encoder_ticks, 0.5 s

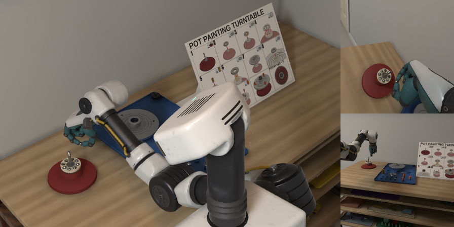R joints 61 -4 62 11 -81 -21, 710 -146 851, -1 0 -100, 90 43 -1, 1, tips 17 34 106, 19 57 108, 6 44 65, -10 41 58, -22 41 53. Torso joints 245. Base. Camera -365 501 1930, 58 -54 -62, -68 -73 0
2741,1998,2748,2170,1122,1812,1,17,34,106,19,57,108,6,44,65,-10,41,58,-22,41,53,245,0,0,2048

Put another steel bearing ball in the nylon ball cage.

2779,1980,2669,2154,1172,1819,0,18,38,104,19,54,106,6,45,66,-10,42,58,-21,41,53,245,0,0,2048
